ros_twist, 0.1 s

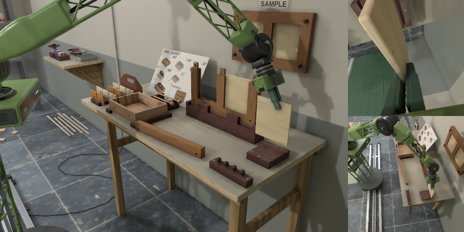R 1091 -256 195, 24 -44 -87, 90 43 3, 5. Base. Camera 512 -1160 609, 18 90 -39, 98 -21 -3

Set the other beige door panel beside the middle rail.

twist: {linear: {x: -0.169, y: 0.108, z: 0.122}, angular: {x: -0.04, y: 0.16, z: -0.15}}
gripper: {position: 0.000}
cmd_vel: {linear: {x: 0.000, y: 0.000}, angular: {z: 0.00}}
